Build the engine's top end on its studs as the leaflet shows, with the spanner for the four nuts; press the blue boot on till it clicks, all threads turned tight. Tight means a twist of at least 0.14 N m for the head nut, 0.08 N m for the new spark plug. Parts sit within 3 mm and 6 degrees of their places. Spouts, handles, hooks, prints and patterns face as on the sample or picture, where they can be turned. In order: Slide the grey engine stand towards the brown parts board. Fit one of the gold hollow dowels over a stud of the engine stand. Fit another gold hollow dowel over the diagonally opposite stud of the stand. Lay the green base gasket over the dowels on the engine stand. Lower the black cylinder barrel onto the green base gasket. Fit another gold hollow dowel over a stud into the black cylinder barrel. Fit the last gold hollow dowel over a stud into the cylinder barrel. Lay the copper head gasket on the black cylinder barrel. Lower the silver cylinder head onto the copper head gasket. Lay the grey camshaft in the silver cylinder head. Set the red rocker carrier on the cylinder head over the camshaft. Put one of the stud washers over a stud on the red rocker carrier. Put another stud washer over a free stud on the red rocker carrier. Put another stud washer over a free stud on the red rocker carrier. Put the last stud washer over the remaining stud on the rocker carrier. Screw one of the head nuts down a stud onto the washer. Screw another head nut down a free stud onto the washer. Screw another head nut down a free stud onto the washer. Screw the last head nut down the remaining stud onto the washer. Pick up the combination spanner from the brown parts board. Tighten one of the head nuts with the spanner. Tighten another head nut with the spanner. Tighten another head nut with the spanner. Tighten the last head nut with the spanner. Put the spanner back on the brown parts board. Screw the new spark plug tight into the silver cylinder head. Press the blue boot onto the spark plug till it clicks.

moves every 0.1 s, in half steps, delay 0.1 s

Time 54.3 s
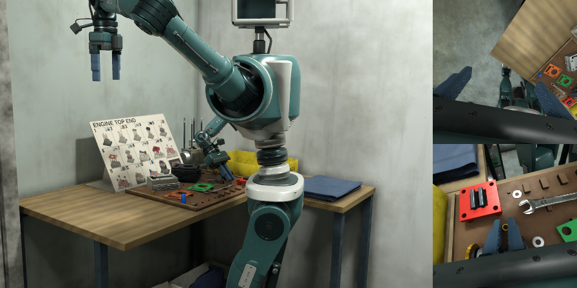C511 R516623712556571458441500419011e537531749 L423516581500600500522500598110e466476521

R500482500
R498468500
R500454502500502500500
R495438507500510500500
R489422514500522500500
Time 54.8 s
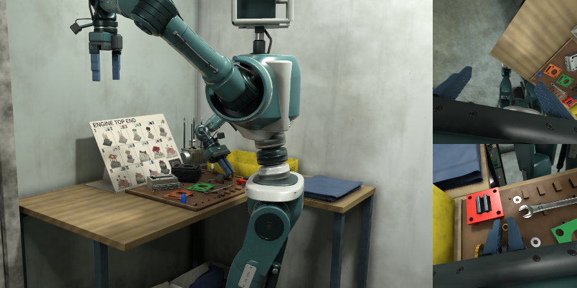C511 R515615712556572458440500420011e541529749 L422516581500600500522500598110e466476521

R484410524500534500500
R477406537498546500500
R470410548498554498500
R464418557498560498500
R461426562500562500500
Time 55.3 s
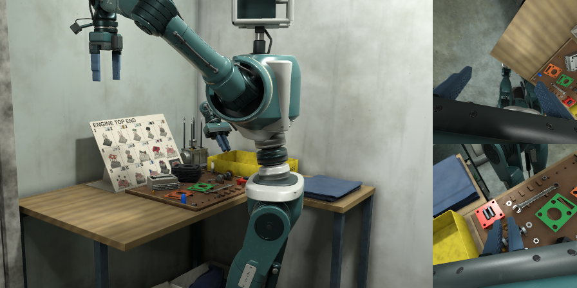C511 R509591721535571439414500449011e558522748 L423516581500600500522500598110e466476521

R460436566500562500500
R460444568500562500500
R460450570500564500500e523502494
R459454572500564500500e519504493
R459458574500562500500e515502494
